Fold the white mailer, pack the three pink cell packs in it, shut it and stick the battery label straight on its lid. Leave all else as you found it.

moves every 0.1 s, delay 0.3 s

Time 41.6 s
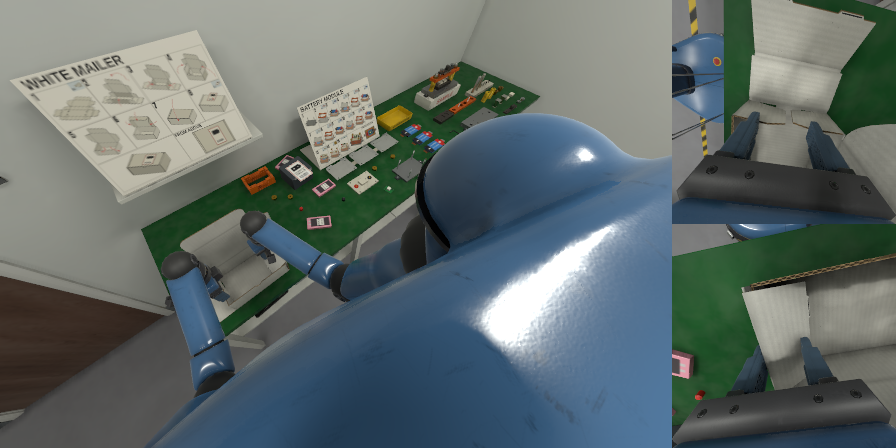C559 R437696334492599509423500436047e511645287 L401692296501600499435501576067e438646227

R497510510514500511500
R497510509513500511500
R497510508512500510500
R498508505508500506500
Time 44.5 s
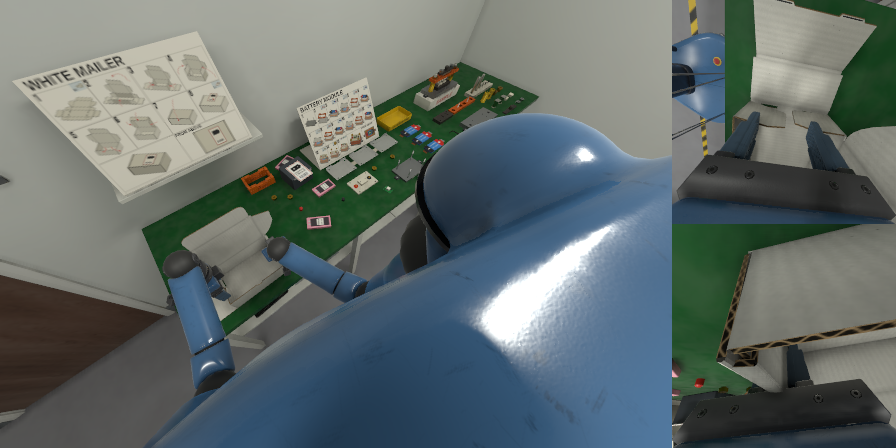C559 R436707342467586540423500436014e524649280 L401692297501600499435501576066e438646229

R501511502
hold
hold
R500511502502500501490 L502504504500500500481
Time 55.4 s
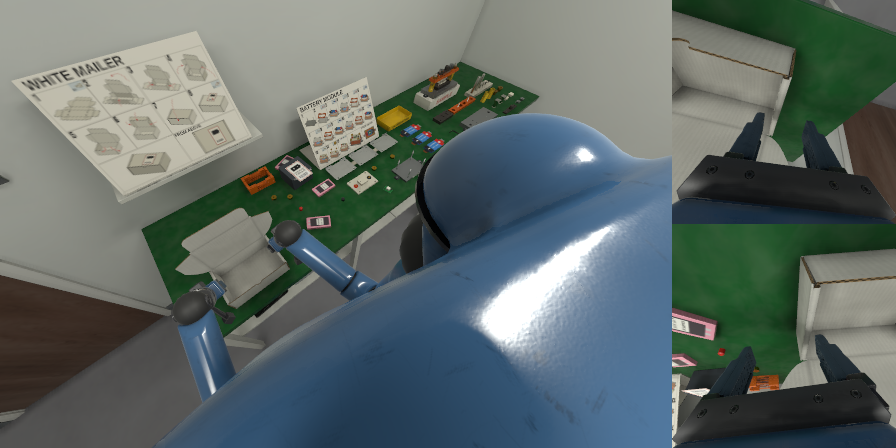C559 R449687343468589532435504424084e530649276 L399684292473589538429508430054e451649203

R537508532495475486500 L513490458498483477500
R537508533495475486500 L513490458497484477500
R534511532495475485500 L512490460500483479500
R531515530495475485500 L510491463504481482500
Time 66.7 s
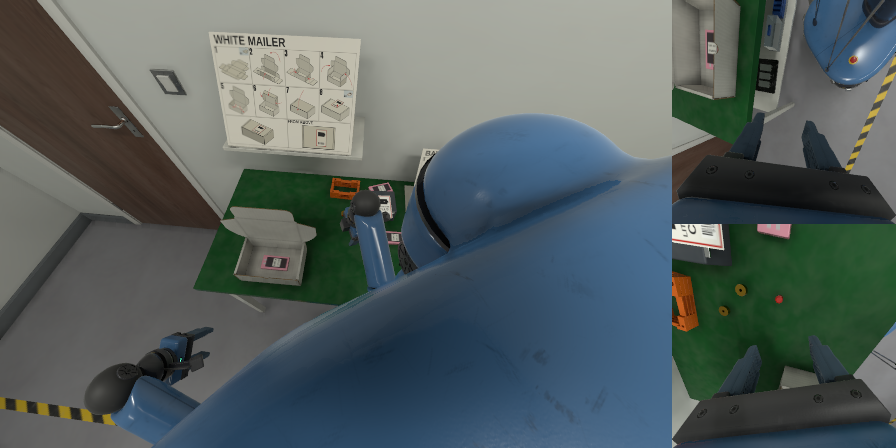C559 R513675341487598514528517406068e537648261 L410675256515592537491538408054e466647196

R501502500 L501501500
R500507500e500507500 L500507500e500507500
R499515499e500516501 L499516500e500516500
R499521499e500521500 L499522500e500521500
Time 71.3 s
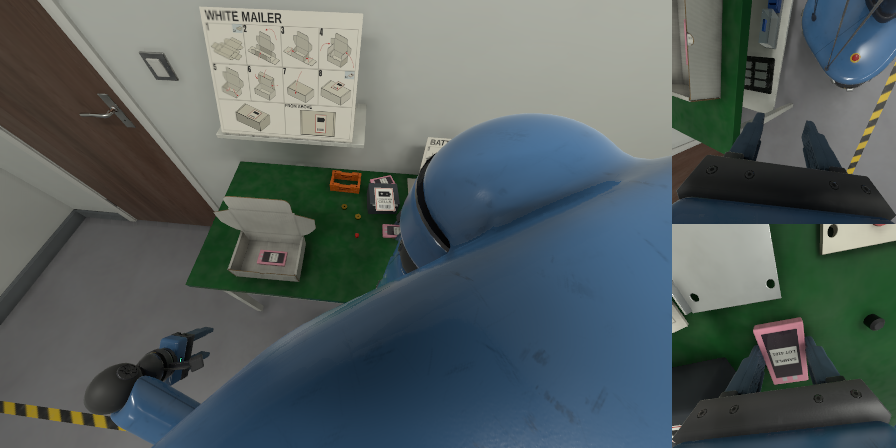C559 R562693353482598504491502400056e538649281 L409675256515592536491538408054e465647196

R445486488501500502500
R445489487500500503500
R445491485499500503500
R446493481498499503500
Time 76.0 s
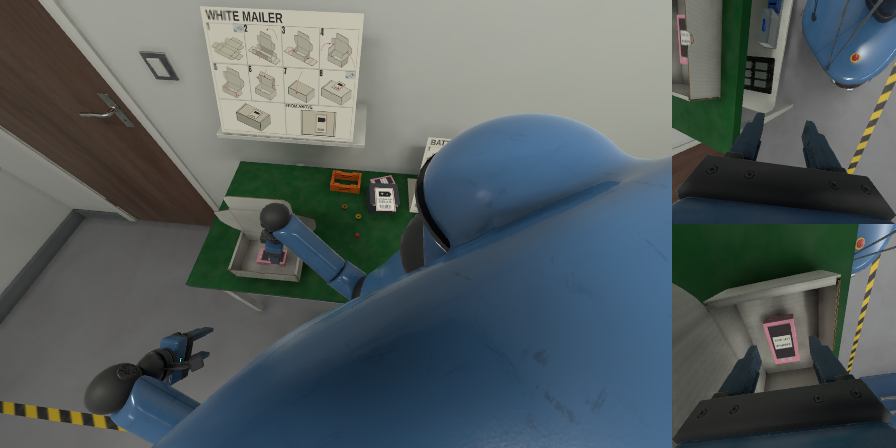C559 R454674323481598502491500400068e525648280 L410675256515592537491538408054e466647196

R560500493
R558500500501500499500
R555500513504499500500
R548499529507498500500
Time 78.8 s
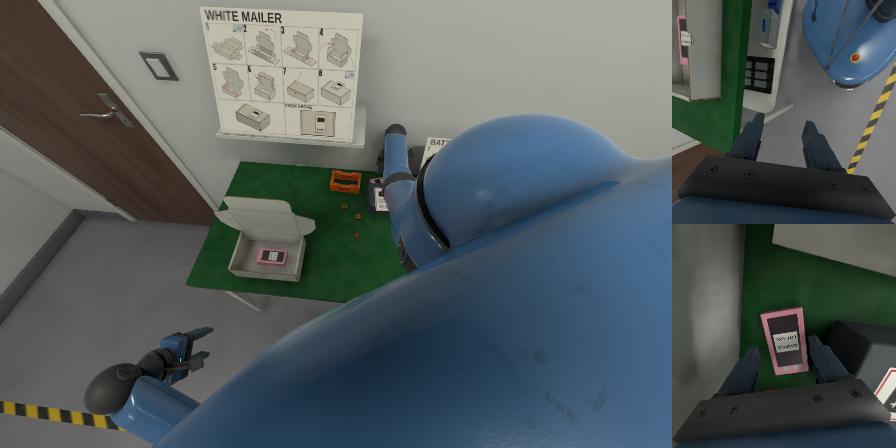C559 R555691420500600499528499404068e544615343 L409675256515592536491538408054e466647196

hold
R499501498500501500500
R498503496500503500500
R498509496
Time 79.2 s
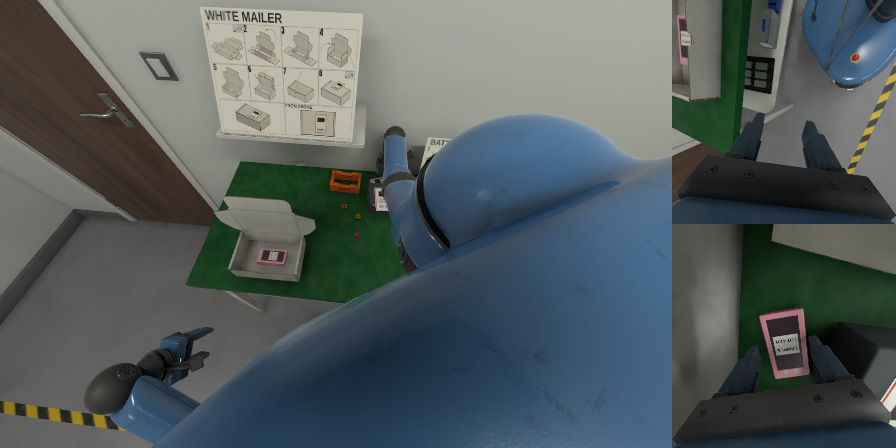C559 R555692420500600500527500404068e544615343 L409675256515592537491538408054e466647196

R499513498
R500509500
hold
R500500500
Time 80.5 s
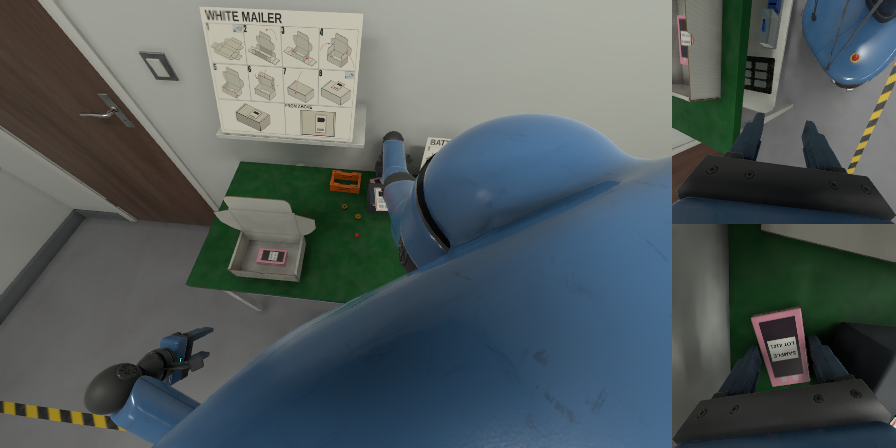C559 R554697419500600500525500403067e544615343 L409675256515592537491538408054e466647196

R500487500500500500494
R500464500
R499450495
R496448485 L500500499
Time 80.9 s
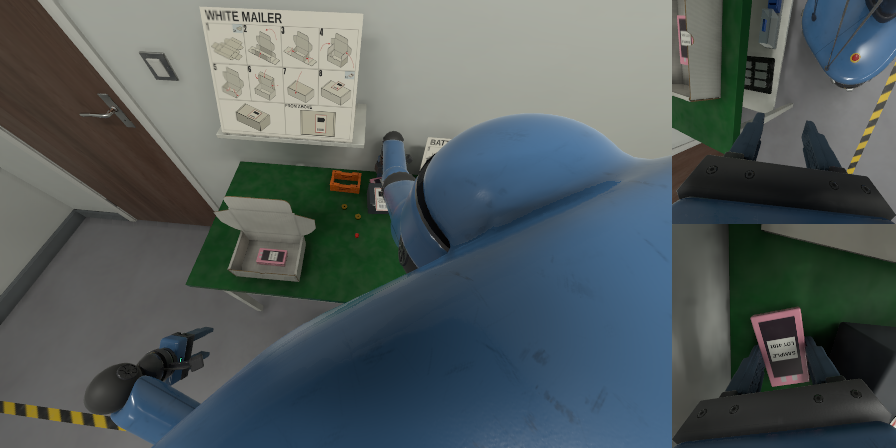C559 R554697419500600500525500403056e544615343 L409675256515592536491538408054e466647196

R492460472
R488480458
R485494449501500500500
R484499446505500500500
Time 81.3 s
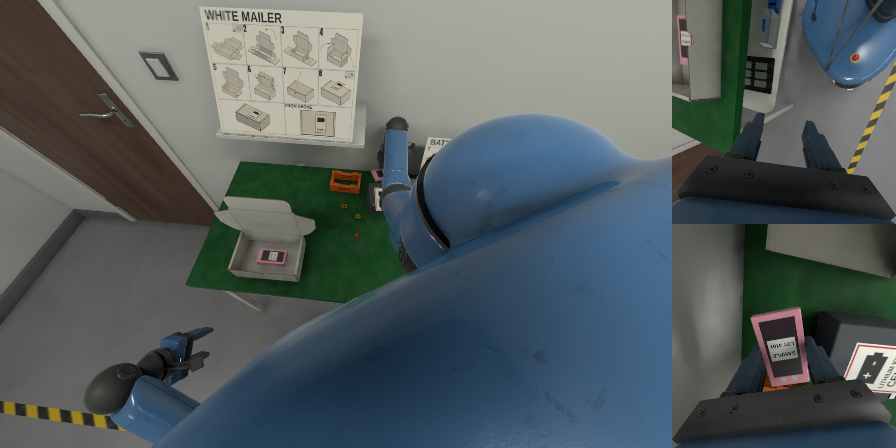C559 R553678416500600501525501403056e543622337 L409675256515592536491538408054e466647196

R483501447508500499500
R481501448508500499500
R476501450506498500500
R469502454504494501500
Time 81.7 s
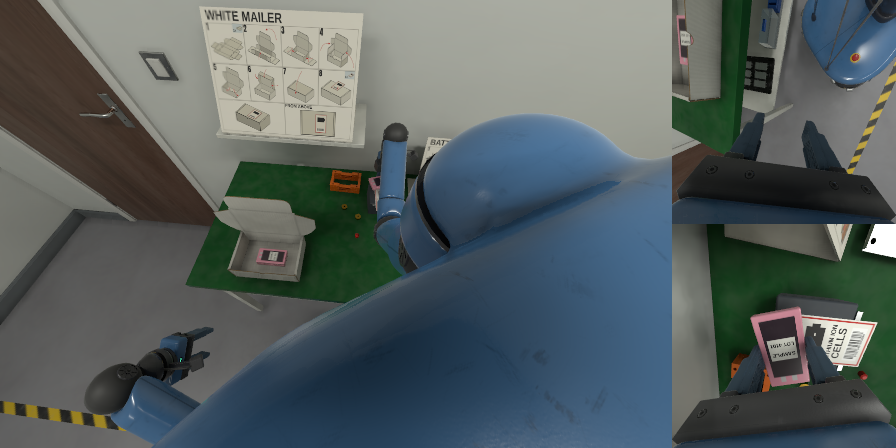C559 R548673396500600505525505403056e539637317 L410675255515592536491538408054e466647196

R463503459502491502500
R459504462501490502500
R457504463501490501500
R458503463500490500500
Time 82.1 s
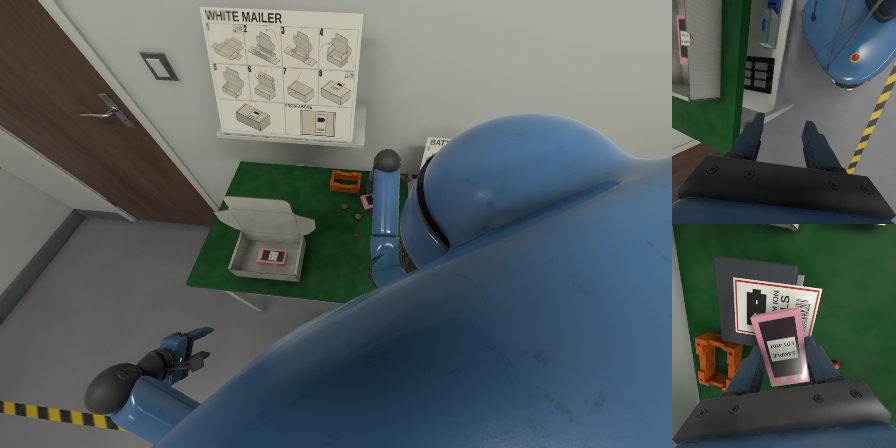C559 R537673375501599515529514405056e535647293 L410675256515592536491538408054e466647196

R468502471499492500500
R485502486
R496501497500499501500
hold
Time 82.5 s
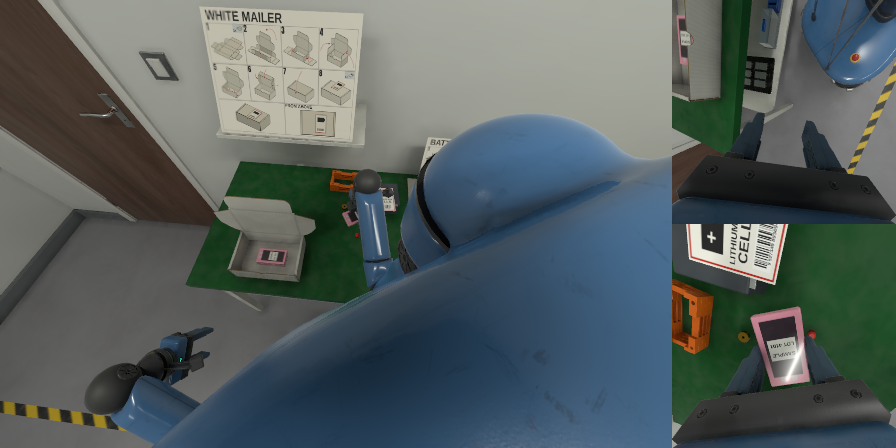C559 R519674358497599516542516411056e534649277 L410675256515592536491538408054e466647196

hold
R500500500 B500502498
B499508491
B499516481
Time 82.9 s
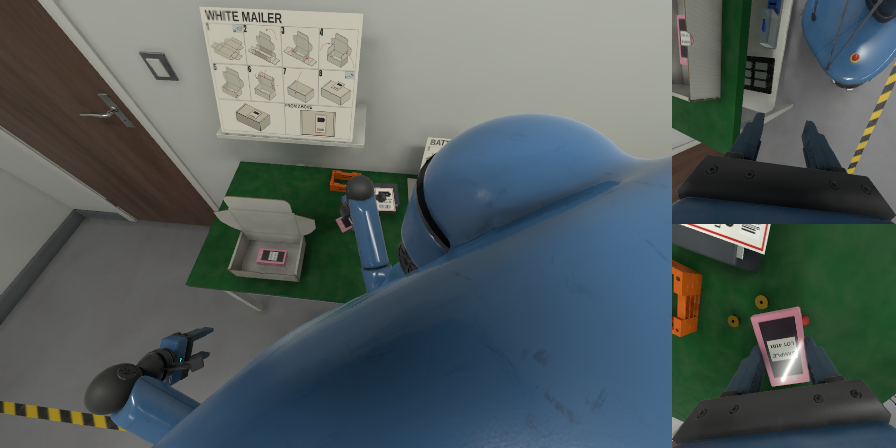C559 R515675355496599516545516412056e534649274 L409675256515592536491538408054e466647196

B498523471
B498530463
B497537455
B498543447
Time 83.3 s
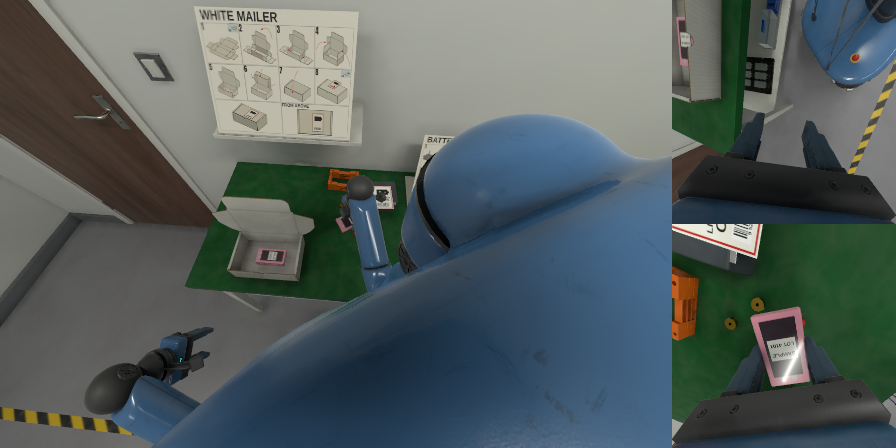C560 R514675354496599516545516412056e533649273 L409675255515592536491538408054e465647195

B498547441
B498550436
B497553433
B498555431
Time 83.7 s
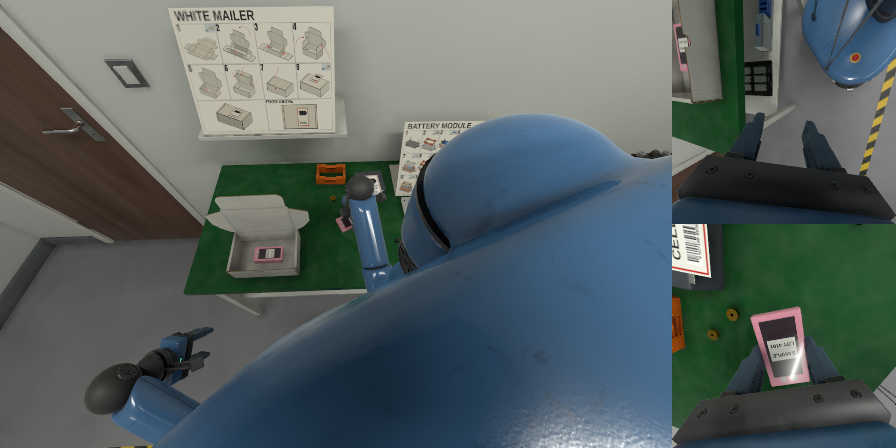C559 R515675355496599516545516412056e534649274 L409675256515592536491538408054e465647196

B498556429
B498555430
B498554432
B498551436
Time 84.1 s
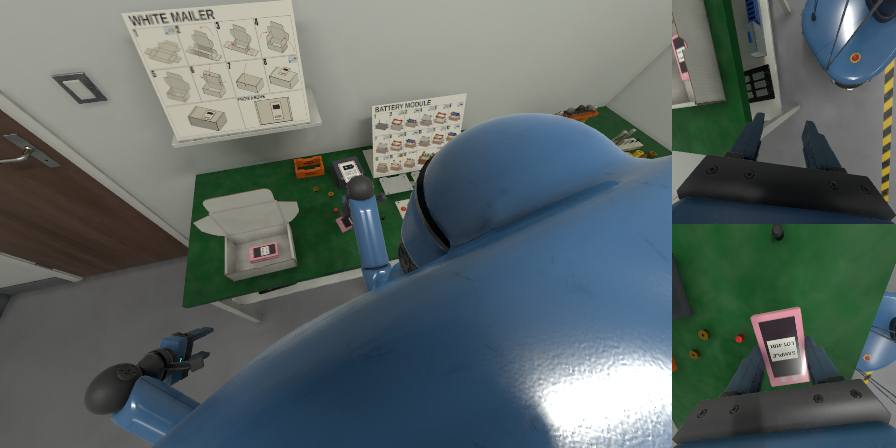C559 R515675355496599516545516412056e534649274 L409675256515592536491538408054e465647196

B498547440
B497543446
B497537453
B498531461
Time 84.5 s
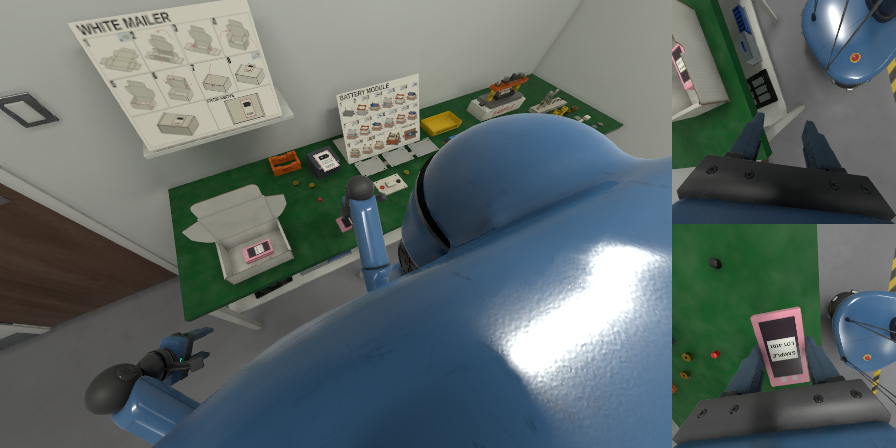C559 R515675355496599516545516412056e534649274 L410675256515592537491538408054e466647196

B499523470
B499516480
B499508489
hold
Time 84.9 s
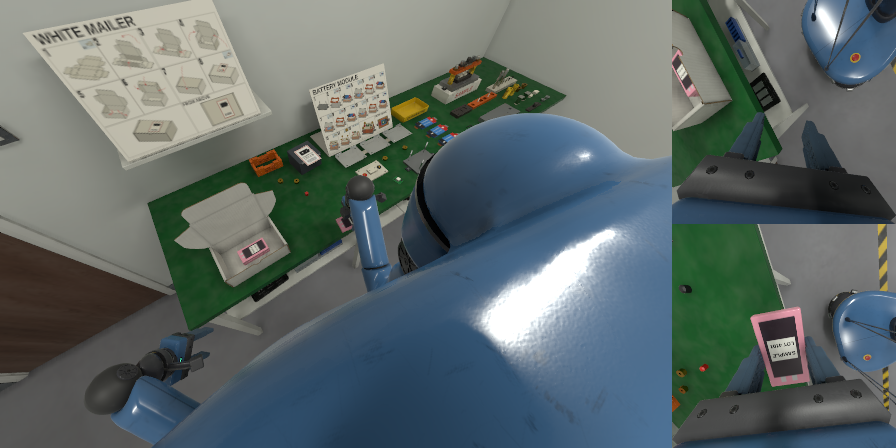C559 R515675355496599516545516412056e534649274 L410675256515592537491538408054e465647196

hold
hold
hold
hold
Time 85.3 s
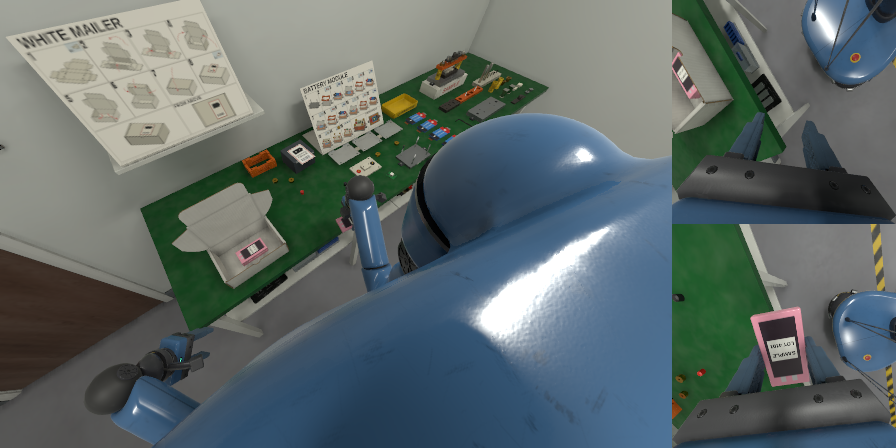C559 R515675355496599516545516412056e534649274 L410675256515592537491538408054e466647196

R474499498500498500500 L484495518502494495500
R450499497500497500500 L470489537505488490500
R441499497500496500500 L464487545505486487500
R440499497500496501500 L464487545504486485500
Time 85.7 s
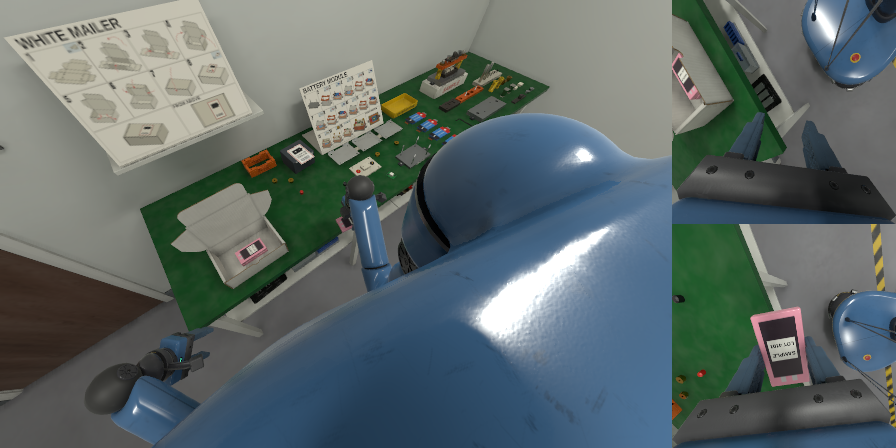C559 R515675355496599516545516412056e534649274 L410675256515592536491538408054e466647196

R441498496499496502500 L466486544503487484500
R442497495498496502500 L466486543502488483500
R442497495498496501500 L466486543500490481500
R442498495497497500500 L467487542498491480500
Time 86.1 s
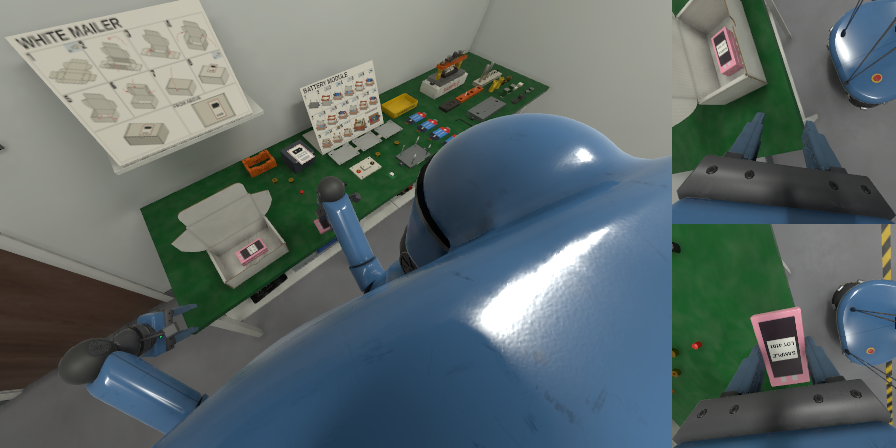C559 R492675353496599516550516415056e530649280 L396670273524586546517543411054e446649208

R442499493497497500500 L468489542496493479500
R445499490497496500500 L469490541495495479500
R452499485497496500500 L472491537495496482500
R460498481497497500500 L475492533496496484500
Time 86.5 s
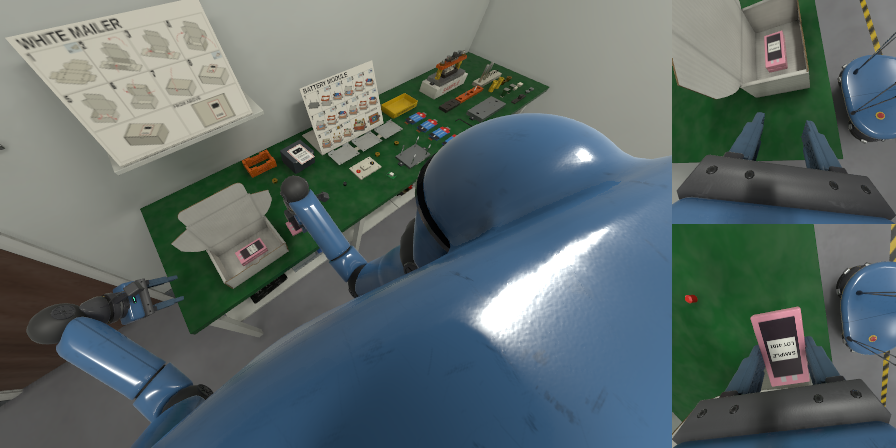C559 R466674351494599512554513417056e519646290 L381664292539577550541534415054e422643223

R465498480497498500500 L478493530497496486500
R471499482497498499500 L482494524498496490500
R475500484497498498500 L485497520498495493500
R478501485497498498500 L486498518499495494500
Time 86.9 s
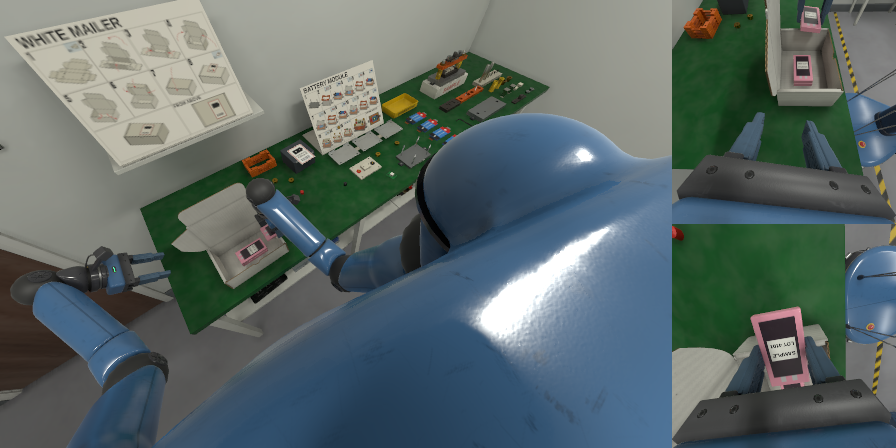C559 R443674344495600507559509420056e505641294 L367660311559565548555511417054e398623240

R478501485497498498500 L487497517500496494500
R473501481498499499500 L491497511500497496500
R467503478498500499500
R476502483499500499500 L500500500
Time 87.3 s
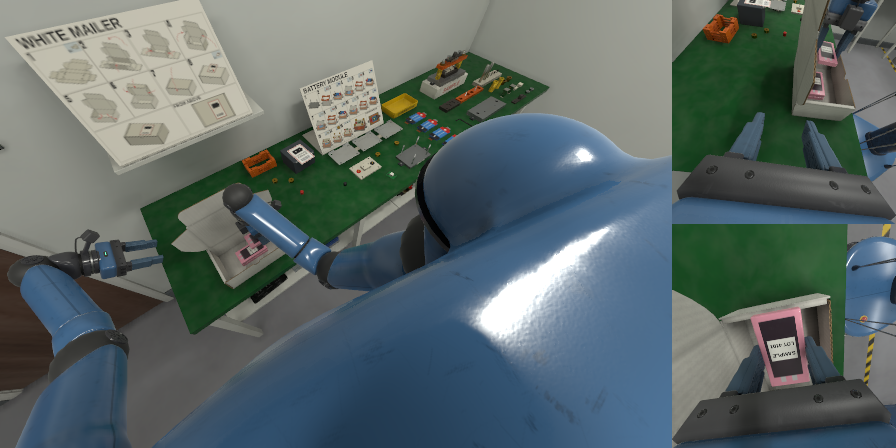C559 R433674338498600503561504421056e499639295 L361659319563560550560503420054e390612246

R491500493
R500500499500500500500
hold
hold
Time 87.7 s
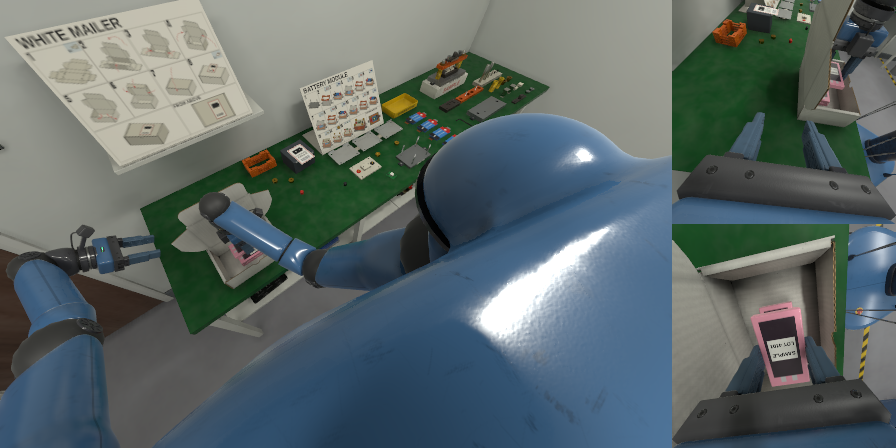C559 R421675330500600500562500421056e491635295 L359658322564557551562500422054e386604249

R500499500
R500499500
R500498500
hold
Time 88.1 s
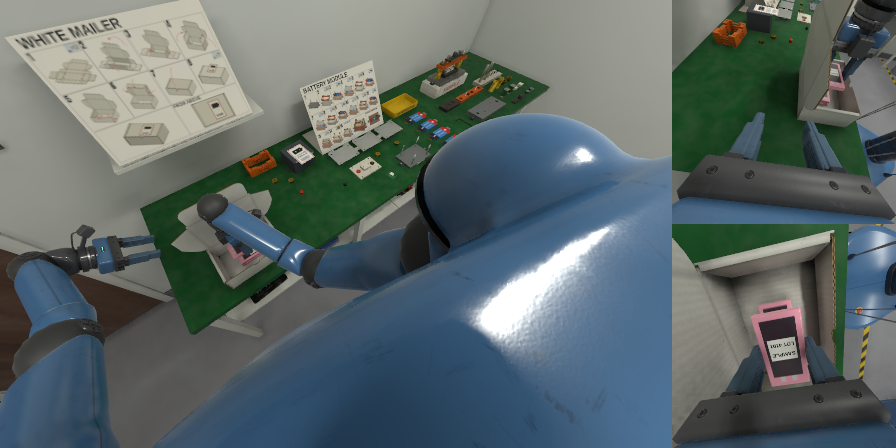C559 R421675330500600500562500421056e490635295 L359658322564557551562501422054e386605248

hold
hold
R501515502 L514500512
R501529503 L526500524
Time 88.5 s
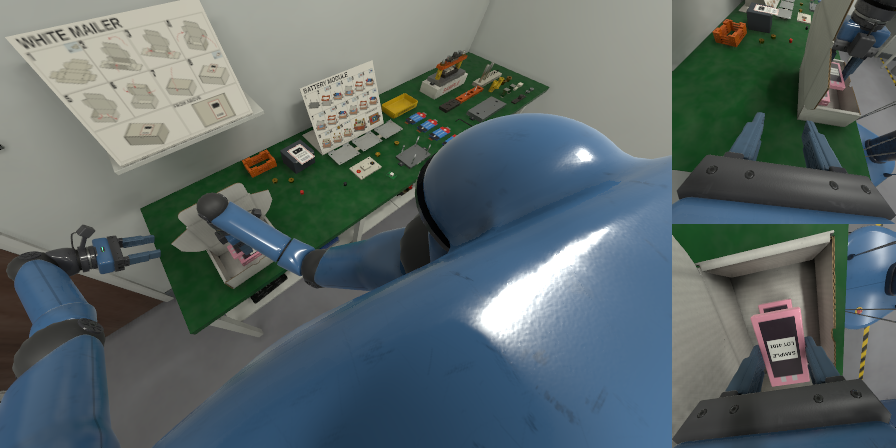C559 R421675330500600500562500422056e491635295 L359658322564557551562501422054e386605249

R502530503 L528500524499500499500
R500522503 L521499518
R499516501 L511500510500500500500
R499510500 L503500502
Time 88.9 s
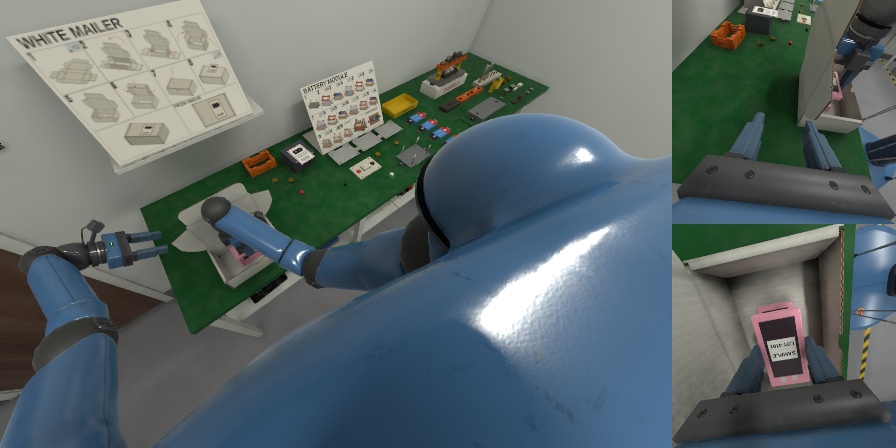C559 R421683331500600500562500422056e492636295 L366658328564557551562500422054e392610251

R499505500
R500502500
hold
L500500501
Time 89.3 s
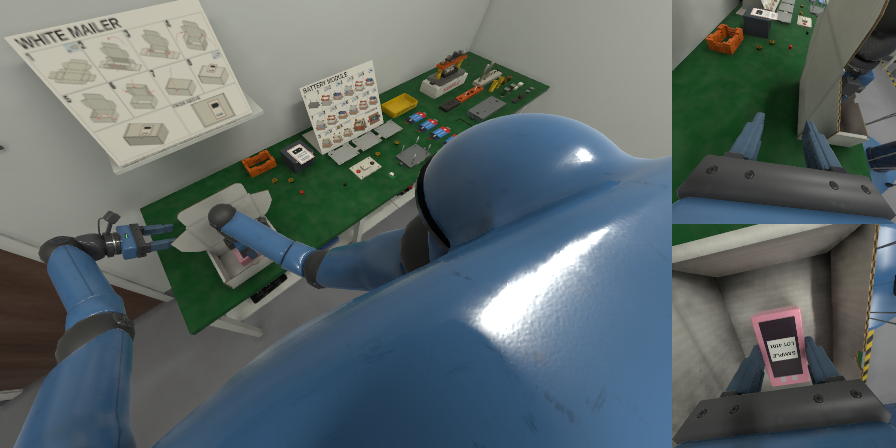C559 R421689331500600500562500421056e492636294 L370658332564558551562500422054e393611252

hold
hold
hold
L500500501
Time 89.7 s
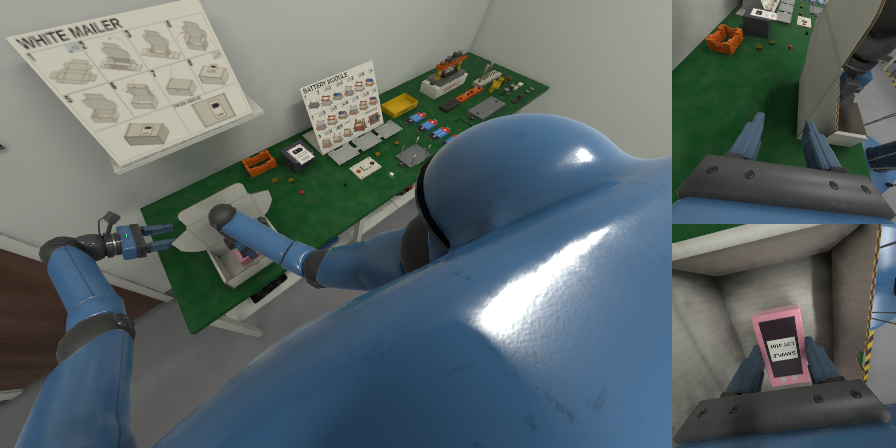C559 R421689332500600500562500421056e492635295 L370658332564557551562500422054e393611252

hold
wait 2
R500504500 L505500492
R500505500 L511500483
R501506500 L514500482502500501500
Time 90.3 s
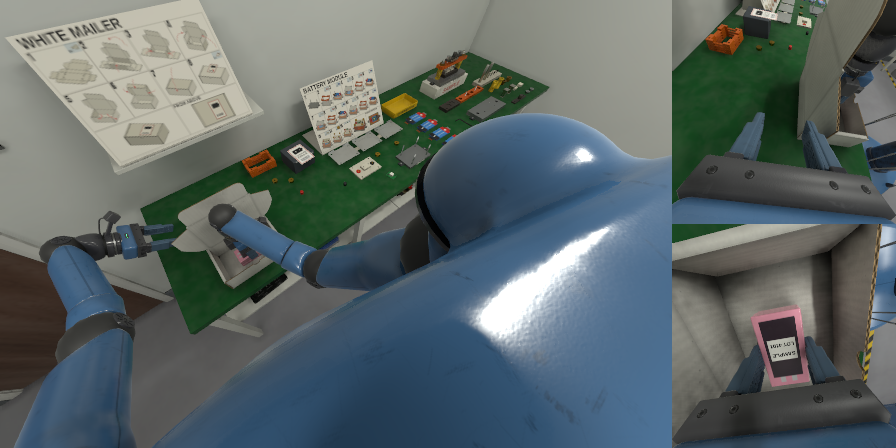C559 R421689332500600500562500421055e492635295 L370658332564557551562500422054e393611252

L515499485503500502500
L518500489503500502500
L520501492503501502500
L521502496503501502500
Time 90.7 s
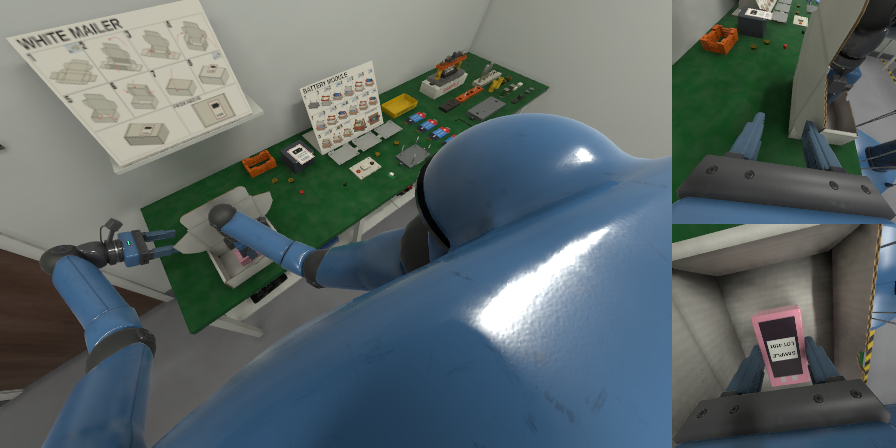C559 R420689332500600500562500421056e491635295 L375658326563557552562502422053e399620247

L522501500502500501500
L523501504501500500500
L523501507
L521501509
